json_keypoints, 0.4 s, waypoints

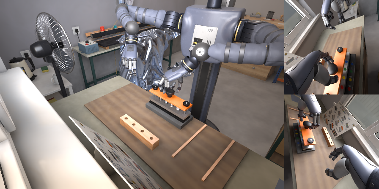R 443 -238 181, 0 1 -100, 87 50 1, 36, tips 15 21 125, 24 72 125, 6 72 125, -10 40 66, -22 40 59. L 456 -8 152, 0 0 -100, -51 86 0, 46, tips 15 -16 125, 24 -77 125, 6 -77 125, -10 -40 66, -21 -39 59. Base. Camera 1083 280 596, -67 -48 -57, -58 81 -1
{"right": {"points": [442.3, -238.9, 301.0, 418.5, -252.1, 180.8, 466.8, -224.1, 181.2], "thumb": [14.6, 21.2, 124.7], "index": [23.6, 71.9, 125.3], "middle": [6.0, 72.1, 125.4], "ring": [-9.9, 40.1, 65.7], "little": [-21.6, 39.6, 59.2]}, "left": {"points": [456.2, -8.5, 272.3, 439.2, 20.2, 152.5, 472.9, -36.3, 152.2], "thumb": [15.0, -16.5, 124.7], "index": [23.8, -77.2, 124.8], "middle": [5.9, -77.4, 125.0], "ring": [-9.6, -39.8, 65.8], "little": [-21.0, -39.5, 59.2]}, "base": [0.0, 0.0, 0.000]}

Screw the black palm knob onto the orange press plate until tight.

{"right": {"points": [442.8, -238.4, 300.5, 418.8, -251.6, 180.4, 467.3, -223.6, 180.7], "thumb": [14.8, 21.3, 124.7], "index": [23.5, 71.9, 125.3], "middle": [6.8, 71.9, 125.4], "ring": [-9.9, 40.1, 65.9], "little": [-21.4, 39.6, 59.3]}, "left": {"points": [459.4, -9.1, 271.7, 426.4, 0.2, 151.9, 490.8, -18.5, 151.5], "thumb": [15.1, -15.8, 124.7], "index": [23.8, -77.6, 124.7], "middle": [6.0, -77.5, 125.0], "ring": [-9.6, -39.7, 65.4], "little": [-20.8, -39.4, 59.2]}, "base": [-0.2, 0.0, 0.000]}
